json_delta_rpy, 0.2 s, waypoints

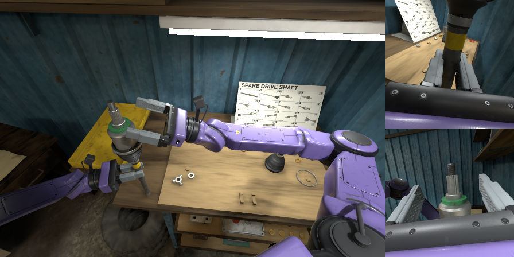R 470 -33 437, 35 87 35, 91 -40 8, 94. L 492 9 191, -16 -99 0, -99 16 0, 25. Base. Head -23 45. Camera 124 -32 714, 65 -28 -71, -40 -92 0

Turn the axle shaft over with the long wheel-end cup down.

{"right": {"position": {"x": -6.5, "y": -22.0, "z": -68.6}, "rotation": {"roll": 1.4, "pitch": 3.2, "yaw": 3.3}}, "left": {"position": {"x": 0.8, "y": 0.1, "z": -1.2}, "rotation": {"roll": 0.1, "pitch": -0.2, "yaw": 0.0}, "grip": 0.15}, "head": {"pan": 0.1, "tilt": 0.0}}
